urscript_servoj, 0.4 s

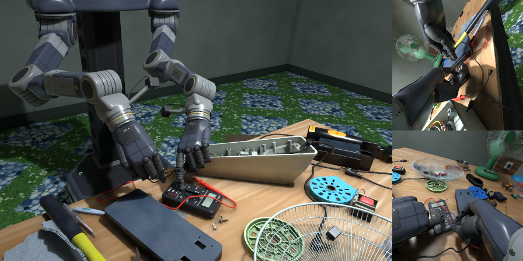R joints 27 73 -59 50 54 -55 38, 747 -193 66, 15 37 -92, 97 -24 7, 0, tips 15 39 124, 16 55 125, 6 45 62, -10 43 56, -22 42 51. L joints -30 74 49 25 -17 -44 -64, 746 -93 23, 41 2 -91, -52 83 -21, 0, tips 32 -78 94, 29 -110 121, 5 -40 64, -10 -38 59, -22 -38 55. Torso joints 332. Camera 1228 -463 468, -71 53 -46, 58 81 4
servoj([0.4641, 1.2739, -1.0377, 0.8806, 0.9379, -0.9565, 0.6574]) # right
rq_move(255) # right
set_thumb([0.015, 0.039, 0.124]) # right
set_index([0.016, 0.055, 0.125]) # right
set_middle([0.006, 0.045, 0.062]) # right
set_ring([-0.010, 0.043, 0.056]) # right
set_little([-0.022, 0.042, 0.051]) # right
servoj([-0.5322, 1.2861, 0.8547, 0.4355, -0.3025, -0.7700, -1.1125]) # left
rq_move(255) # left
set_thumb([0.032, -0.078, 0.094]) # left
set_index([0.029, -0.110, 0.121]) # left
set_middle([0.005, -0.040, 0.064]) # left
set_ring([-0.010, -0.038, 0.059]) # left
set_little([-0.022, -0.038, 0.055]) # left
set_torso([0.332])

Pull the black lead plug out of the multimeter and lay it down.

servoj([0.5872, 1.2089, -1.1741, 1.2090, 0.6589, -1.0467, 0.9764]) # right
set_thumb([0.016, 0.048, 0.121]) # right
set_index([0.018, 0.045, 0.122]) # right
set_middle([0.006, 0.045, 0.063]) # right
set_ring([-0.010, 0.043, 0.057]) # right
servoj([-0.5259, 1.2917, 0.8365, 0.3854, -0.3364, -0.7574, -1.0924]) # left
set_thumb([0.033, -0.078, 0.095]) # left
set_index([0.032, -0.084, 0.126]) # left
set_ring([-0.009, -0.038, 0.059]) # left
set_little([-0.022, -0.037, 0.055]) # left
